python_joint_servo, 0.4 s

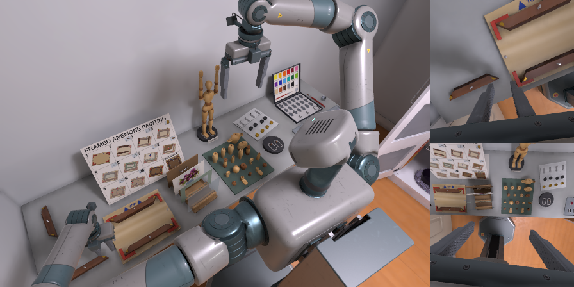R joints 138 18 -93 94 -43 98 -101, 442 -21 601, 0 0 -100, 0 -100 0, 128. L joints 66 98 -90 118 81 -68 13, 347 582 99, 0 0 -100, -16 -99 0, 38. Torso joints 695. Base. Camera -119 407 1132, 55 -34 -76, -47 -88 5
right.servo_j([2.407, 0.318, -1.620, 1.647, -0.759, 1.716, -1.771])
right.gripper.move(0.128)
left.servo_j([1.159, 1.711, -1.573, 2.068, 1.419, -1.179, 0.230])
left.gripper.move(0.038)
torso.move(0.695)
base.move(0.000, 0.000, 0.000)

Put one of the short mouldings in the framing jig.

left.servo_j([1.146, 1.727, -1.562, 1.981, 1.456, -1.162, -0.254])
